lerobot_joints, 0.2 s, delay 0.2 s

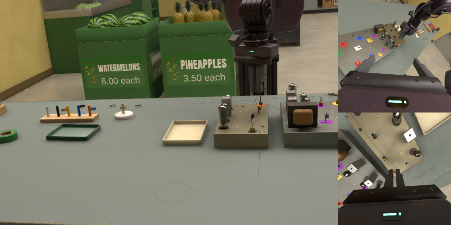R joints 110 18 -118 77 -73 23 9, 565 -109 98, 1 0 -100, -65 -76 0, 8. L joints 86 73 -69 102 -63 39 -91, 516 207 266, 19 -79 -59, -77 -49 41, 110. Torso joints 657. Camera 1713 -299 422, -95 -5 -31, -2 100 -9
{"right_j1.pos": 109.7, "right_j2.pos": 17.7, "right_j3.pos": -117.8, "right_j4.pos": 77.1, "right_j5.pos": -72.8, "right_j6.pos": 22.5, "right_j7.pos": 9.2, "right_grip.pos": 7, "left_j1.pos": 86.4, "left_j2.pos": 72.8, "left_j3.pos": -68.9, "left_j4.pos": 101.5, "left_j5.pos": -63.3, "left_j6.pos": 38.8, "left_j7.pos": -91.1, "left_grip.pos": 100, "t1.pos": 656.9}

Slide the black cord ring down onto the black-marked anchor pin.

{"right_j1.pos": 111.2, "right_j2.pos": 14.3, "right_j3.pos": -120.3, "right_j4.pos": 75.7, "right_j5.pos": -70.6, "right_j6.pos": 16.7, "right_j7.pos": 4.4, "right_grip.pos": 7, "left_j1.pos": 86.4, "left_j2.pos": 72.9, "left_j3.pos": -68.9, "left_j4.pos": 101.6, "left_j5.pos": -63.3, "left_j6.pos": 38.8, "left_j7.pos": -91.1, "left_grip.pos": 100, "t1.pos": 656.9}
